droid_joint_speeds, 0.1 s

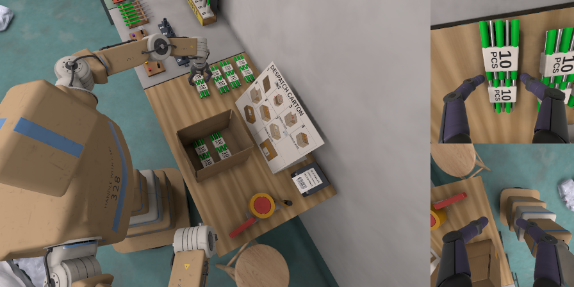R joints 121 36 -118 124 -69 20 -5, 309 -252 238, -9 0 -100, -100 0 9, 49, tips 0 -33 146, 0 32 147. L joints 77 34 -131 30 -50 33 -68, 444 522 23, 0 0 -100, 98 17 0, 63, tips 0 40 146, 0 -39 146. Torso joints 536. Base. Camera 337 -239 1133, 10 34 -94, 98 -18 4

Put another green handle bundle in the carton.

[0.00, 0.00, 0.00, 0.00, 0.00, 0.00, 0.00, 0.61, 0.000, 0.000, 0.000, 0.000, 0.000, 0.000, 0.00, 0.00, 0.00, 0.00, 0.00, 0.00, 0.00, 0.50, 0.000, 0.000, 0.000, 0.000, 0.000, 0.000, 0.000, 0.000, 0.000, 0.00]
